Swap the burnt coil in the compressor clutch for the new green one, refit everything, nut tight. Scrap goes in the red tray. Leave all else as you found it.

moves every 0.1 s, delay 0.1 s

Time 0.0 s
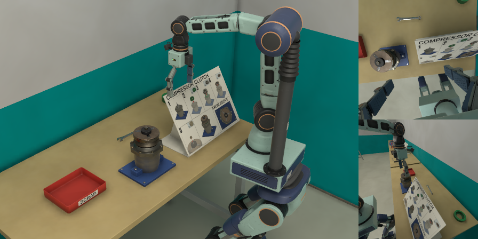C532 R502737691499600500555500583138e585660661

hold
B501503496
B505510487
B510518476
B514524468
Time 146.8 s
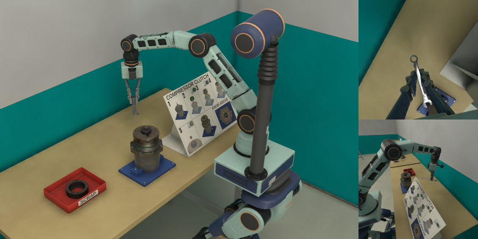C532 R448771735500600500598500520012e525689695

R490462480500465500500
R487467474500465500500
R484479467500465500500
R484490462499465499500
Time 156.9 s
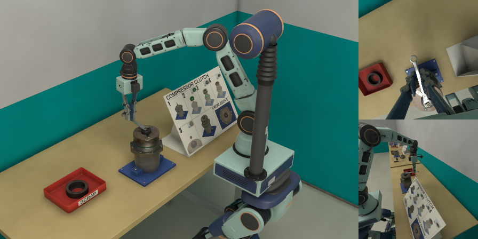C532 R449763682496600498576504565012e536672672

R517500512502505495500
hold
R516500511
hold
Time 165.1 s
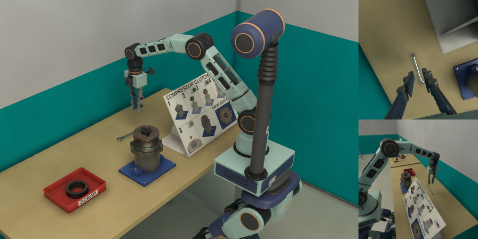C532 R453782735500600500568500427026e521688688

R506496495
R502499498
hold
hold
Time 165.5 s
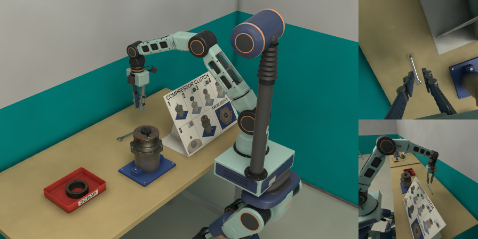C532 R455780733500600500568500427026e524685686

hold
hold
hold
hold
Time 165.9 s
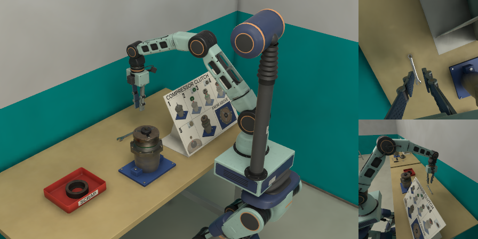C532 R455780733500600500568500427026e524685686

hold
hold
hold
hold
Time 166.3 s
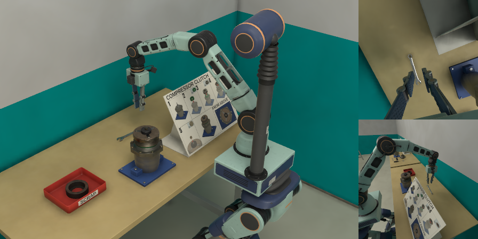C532 R455780733500600500568500427026e524685686

done
